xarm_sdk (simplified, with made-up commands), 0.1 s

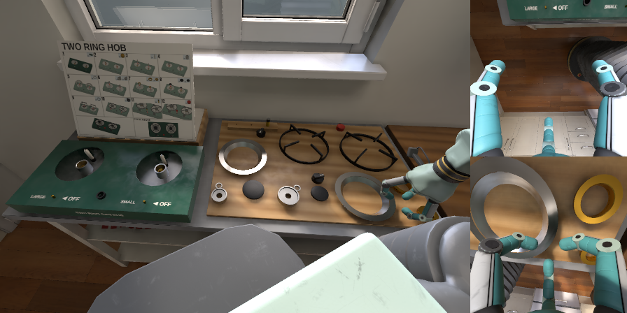R 148 -568 44, 8 6 -99, -81 -58 -10, 38, tips 0 -27 133, 23 14 132, -23 13 133. L 419 369 286, 0 0 -100, 0 -100 0, 142, tips 0 82 147, 71 -41 147, -71 -41 147. Base. Head -25 49. Camera 93 -34 558, 60 -28 -75, -43 -90 0
right.set_servo_cartesian([148.3, -567.8, 44.1, -174.2, 0.3, -54.5])
right.set_gripper_position(225)
right.move_thumb(0.0, -26.9, 132.7)
right.move_index(22.9, 13.6, 132.2)
right.move_middle(-23.2, 13.4, 132.7)
left.set_servo_cartesian([418.8, 368.7, 286.2, -180.0, 0.1, 0.0])
left.set_gripper_position(850)
left.move_thumb(0.0, 82.0, 146.6)
left.move_index(71.1, -41.0, 146.5)
left.move_middle(-71.1, -41.0, 146.5)
base.move(0.0, 0.0, 0.0)
head.move(-25.4, 48.6)

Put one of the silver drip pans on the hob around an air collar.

right.set_servo_cartesian([149.6, -567.3, 34.9, -174.1, 0.3, -54.5])
right.set_gripper_position(226)
right.move_thumb(0.0, -27.4, 133.2)
right.move_index(23.1, 13.8, 132.4)
right.move_middle(-23.4, 14.0, 132.4)
left.set_servo_cartesian([418.7, 368.7, 286.2, -180.1, 0.1, 0.0])
base.move(0.0, -0.1, 0.0)
